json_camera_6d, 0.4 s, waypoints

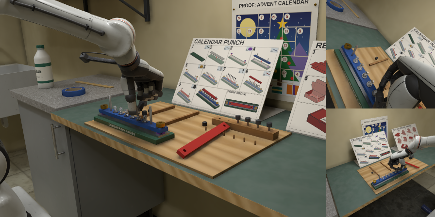R -74 14 1023, 8 94 34, 32 -35 88, 2, tips 25 50 154, 26 81 157, 9 64 89, -15 60 80, -31 59 72. Base. Camera 1229, -5 -96 -28
{"arm": {"position": [-0.074, 0.014, 1.023], "rotation": [-0.943, -0.043, 0.331, 0.325, -0.347, 0.880], "gripper": 0.002, "thumb": [0.025, 0.050, 0.154], "index": [0.026, 0.081, 0.157], "middle": [0.009, 0.064, 0.089], "ring": [-0.015, 0.060, 0.080], "little": [-0.031, 0.059, 0.072]}, "base": [0.000, 0.000, 0.000]}

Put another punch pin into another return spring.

{"arm": {"position": [-0.073, 0.020, 1.025], "rotation": [-0.943, -0.044, 0.331, 0.325, -0.347, 0.880], "gripper": 0.000, "thumb": [0.025, 0.056, 0.152], "index": [0.027, 0.076, 0.154], "middle": [0.009, 0.064, 0.089], "ring": [-0.015, 0.060, 0.080], "little": [-0.030, 0.059, 0.073]}, "base": [0.000, 0.000, 0.000]}
